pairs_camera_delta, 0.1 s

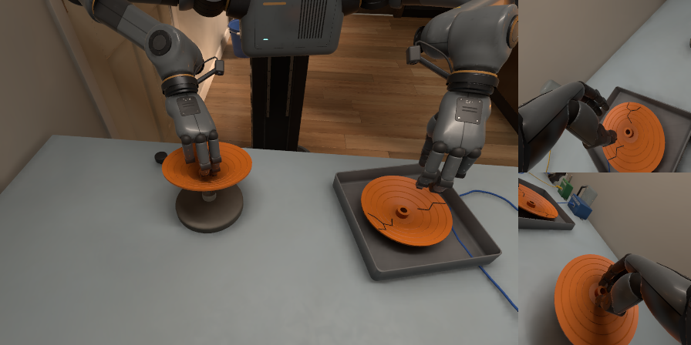R -102 -14 588, 1 83 56, 39 52 -76, 14, tips 18 33 123, 25 65 125, 6 60 123, -14 43 57. L 289 -2 525, 0 69 72, 29 -69 66, 40, tips 17 -18 124, 26 -75 124, 6 -75 124, -13 -41 67. Base. Camera 517, 0 -69 -73

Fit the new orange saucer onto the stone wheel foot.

R: position x=-3 y=+3 z=+1 rotation rx=+0.7 ry=+0.6 rz=-0.6 grip=-14 thumb thumb_x=+3 thumb_y=+19 thumb_z=-7 index index_x=-1 index_y=-14 index_z=-4 middle middle_x=+0 middle_y=-5 middle_z=-2 ring ring_x=+0 ring_y=+0 ring_z=+0 | L: grip=+1 thumb thumb_x=+0 thumb_y=+0 thumb_z=+0 index index_x=+0 index_y=+0 index_z=+0 middle middle_x=+0 middle_y=+0 middle_z=+0 ring ring_x=+0 ring_y=+0 ring_z=-1 | base forward=+0 left=+0 turn_left=+0.0
